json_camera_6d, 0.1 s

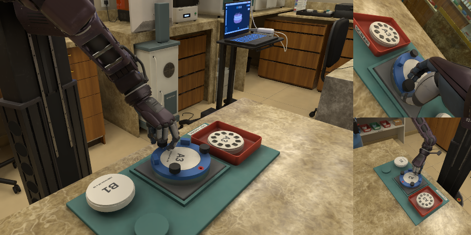R -36 60 683, -2 89 46, 89 22 -39, 33, tips 12 17 104, 20 62 105, 5 62 105, -8 34 55, -18 33 50. Base. Camera 427, 0 -89 -45
{"arm": {"position": [-0.036, 0.060, 0.683], "rotation": [0.448, -0.402, 0.799, 0.894, 0.216, -0.392], "gripper": 0.033, "thumb": [0.012, 0.017, 0.104], "index": [0.020, 0.062, 0.105], "middle": [0.005, 0.062, 0.105], "ring": [-0.008, 0.034, 0.055], "little": [-0.018, 0.033, 0.050]}, "base": [0.000, 0.000, 0.000]}

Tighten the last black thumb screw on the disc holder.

{"arm": {"position": [-0.036, 0.060, 0.683], "rotation": [0.010, -0.450, 0.893, 1.000, 0.019, -0.002], "gripper": 0.033, "thumb": [0.013, 0.017, 0.104], "index": [0.020, 0.062, 0.105], "middle": [0.005, 0.062, 0.105], "ring": [-0.009, 0.034, 0.055], "little": [-0.017, 0.032, 0.049]}, "base": [0.000, 0.000, 0.000]}
